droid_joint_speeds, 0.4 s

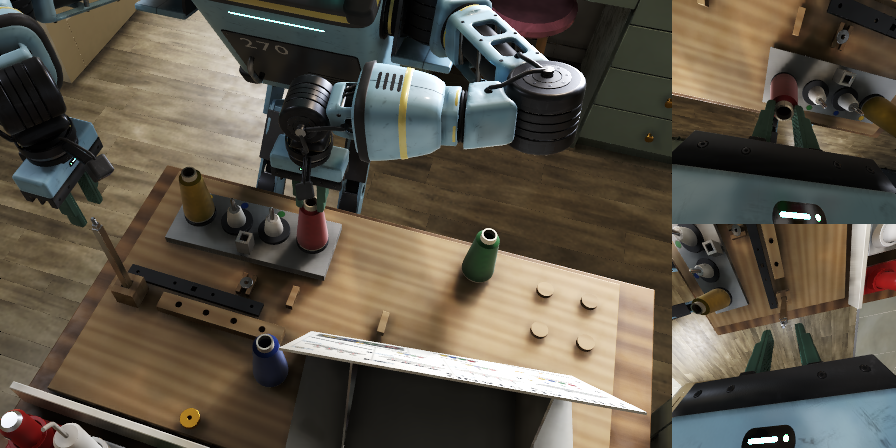R joints 134 22 -87 72 102 -102 -38, 583 -132 265, 0 1 -100, 100 -1 0, 32. L joints 135 39 -101 125 101 -82 86, 395 134 149, 0 -1 -100, 2 -100 1, 25. Torso joints 386. Base. Camera 985 360 966, -56 -17 -81, -30 95 0

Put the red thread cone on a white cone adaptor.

[0.00, 0.00, 0.00, 0.00, 0.00, 0.00, 0.00, 0.71, 0.00, 0.00, 0.00, 0.00, 0.00, 0.00, 0.00, 0.68, 0.000, 0.000, 0.000, 0.000]
